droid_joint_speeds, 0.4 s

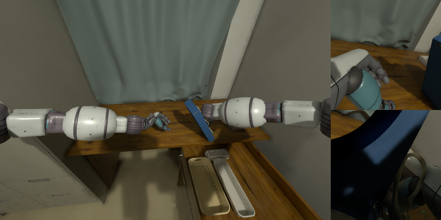R joints 107 44 -116 93 -132 70 -73, 794 -311 143, 1 -1 -100, 75 -66 1, 0, tips 22 57 152, 23 83 156, 9 54 85. L joints 104 46 -111 113 17 -29 137, 701 -14 251, 7 -75 -66, -100 -8 -1, 41, tips 21 -27 153, 30 -88 154, 6 -89 154. Torso joints 521. Base. Head 0 36. Camera 171 1 751, 81 0 -58, 0 -100 0

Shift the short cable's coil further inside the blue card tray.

[0.00, 0.00, 0.00, 0.01, 0.00, 0.00, 0.00, 1.00, 0.000, 0.000, 0.000, 0.000, 0.000, 0.000, 0.000, 0.000, 0.000, -0.56, -0.06, 0.57, 0.00, -0.46, -0.01, 0.40, 0.66, 0.000, 0.000, 0.000, 0.000, 0.000, 0.000, 0.000, 0.000, 0.000, 0.000, 0.000, 0.000, 0.000, 0.00, 0.00]
